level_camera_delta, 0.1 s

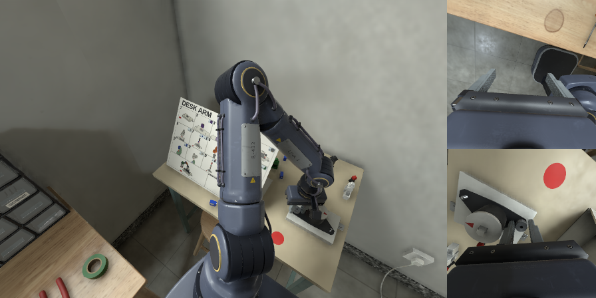R 257 672 327, 0 100 0, -100 0 2, 29. L -444 480 -347, 0 100 0, 41 0 91, 110. Base. Camera 714, 0 74 67, 100 0 0

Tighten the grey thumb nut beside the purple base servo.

R500500500500446500500 L500500500500500500500 B500500500
